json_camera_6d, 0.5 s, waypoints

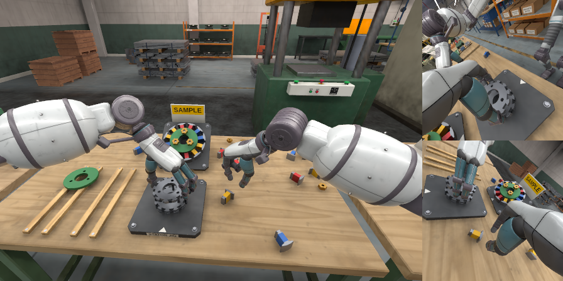R 83 126 639, 0 85 53, -72 -37 59, 14, tips 21 34 153, 23 82 155, 8 55 93. L -126 144 597, 1 86 52, -94 -16 29, 94, tips 22 -1 154, 30 -115 155, 6 -115 154. Base. Head 4 32. Camera 519, 0 -85 -53
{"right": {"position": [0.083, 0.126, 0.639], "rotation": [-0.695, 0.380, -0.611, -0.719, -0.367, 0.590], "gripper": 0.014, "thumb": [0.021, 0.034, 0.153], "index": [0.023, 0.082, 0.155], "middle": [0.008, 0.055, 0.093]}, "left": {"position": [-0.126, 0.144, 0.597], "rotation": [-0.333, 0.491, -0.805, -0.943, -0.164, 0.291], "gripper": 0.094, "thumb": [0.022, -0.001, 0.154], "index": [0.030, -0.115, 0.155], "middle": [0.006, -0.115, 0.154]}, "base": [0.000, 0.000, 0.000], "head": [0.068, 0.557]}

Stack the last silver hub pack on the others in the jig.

{"right": {"position": [0.083, 0.126, 0.638], "rotation": [-0.695, 0.380, -0.611, -0.719, -0.367, 0.590], "gripper": 0.013, "thumb": [0.022, 0.034, 0.153], "index": [0.023, 0.082, 0.155], "middle": [0.009, 0.054, 0.092]}, "left": {"position": [-0.126, 0.148, 0.599], "rotation": [-0.337, 0.493, -0.802, -0.941, -0.167, 0.293], "gripper": 0.079, "thumb": [0.023, -0.039, 0.152], "index": [0.029, -0.091, 0.155], "middle": [0.006, -0.103, 0.153]}, "base": [0.000, 0.000, 0.000], "head": [0.068, 0.558]}
